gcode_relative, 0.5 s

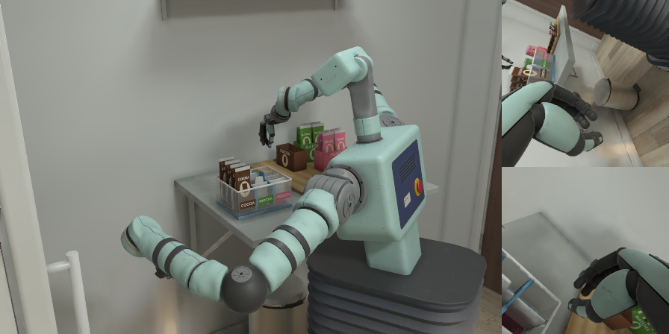R 490 -212 194, 7 -2 -100, 87 -50 7, 12, tips 12 27 104, 20 52 105, 5 52 105. L 433 376 21, 33 -16 -93, 23 97 -8, 13, tips 12 -27 104, 21 -53 105, 5 -52 105. Base. Camera -340 1252 701, 49 -80 -33, -86 -51 -2

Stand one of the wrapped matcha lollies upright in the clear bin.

T1 G91 G1 X7.9 Y-115.5 Z0.1 A0.0 B-0.1 C-1.5 S12.6
T2 G91 G1 X0.0 Y0.0 Z0.0 A0.0 B0.0 C0.0 S13.9
